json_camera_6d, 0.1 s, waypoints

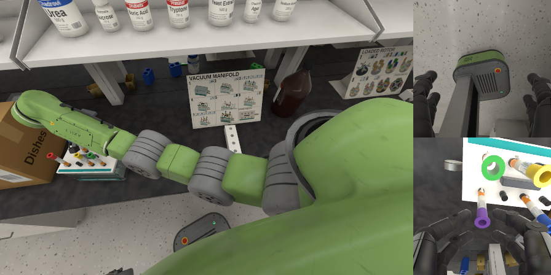R -442 -1 642, -7 28 96, -98 15 -11, 29, tips 19 -22 146, 18 23 146, -18 22 146, -18 -22 146. L -415 705 721, 28 45 85, -22 -83 52, 126, tips 18 74 147, 18 -74 147, -18 -74 147, -18 74 147. Base. Head -28 58. Camera 1680, 0 -53 -85
{"right": {"position": [-0.442, -0.001, 0.642], "rotation": [0.173, 0.949, -0.263, -0.983, 0.148, -0.112], "gripper": 0.029, "thumb": [0.019, -0.022, 0.146], "index": [0.018, 0.023, 0.146], "middle": [-0.018, 0.022, 0.146], "ring": [-0.018, -0.022, 0.146]}, "left": {"position": [-0.415, 0.705, 0.721], "rotation": [-0.933, 0.335, 0.134, -0.223, -0.827, 0.515], "gripper": 0.126, "thumb": [0.018, 0.074, 0.147], "index": [0.018, -0.074, 0.147], "middle": [-0.018, -0.074, 0.147], "ring": [-0.018, 0.074, 0.147]}, "base": [0.000, 0.000, 0.000], "head": [-0.486, 1.010]}

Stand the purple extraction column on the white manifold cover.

{"right": {"position": [-0.443, -0.016, 0.618], "rotation": [0.183, 0.945, -0.271, -0.981, 0.158, -0.113], "gripper": 0.029, "thumb": [0.019, -0.022, 0.146], "index": [0.018, 0.023, 0.146], "middle": [-0.018, 0.022, 0.146], "ring": [-0.018, -0.022, 0.146]}, "left": {"position": [-0.415, 0.704, 0.721], "rotation": [-0.931, 0.340, 0.136, -0.226, -0.824, 0.519], "gripper": 0.126, "thumb": [0.018, 0.074, 0.147], "index": [0.018, -0.074, 0.147], "middle": [-0.018, -0.074, 0.147], "ring": [-0.018, 0.074, 0.147]}, "base": [0.000, 0.000, 0.000], "head": [-0.482, 1.009]}
